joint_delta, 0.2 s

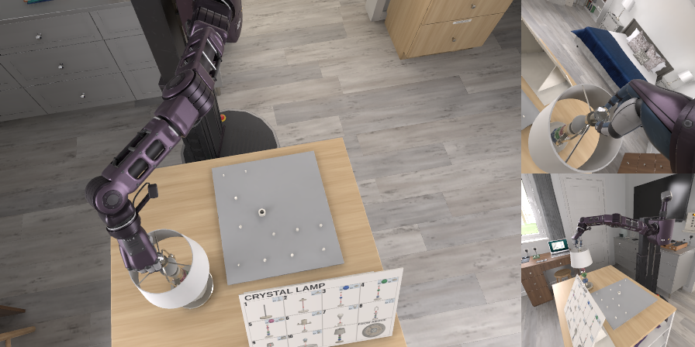R joints 157 66 53 45 -90 -71 -68, 49 -772 415, 1 0 -100, 54 -84 0, 14, tips 13 20 104, 13 57 105, 6 36 62, -8 34 56, -18 33 50. Torso joints 723. Base. Camera 324 -924 1248, -8 42 -91, 99 12 -3

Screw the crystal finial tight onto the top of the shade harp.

R333431618640474623691486t501513497i501489497m500500498r500500497l500500498 B500500500
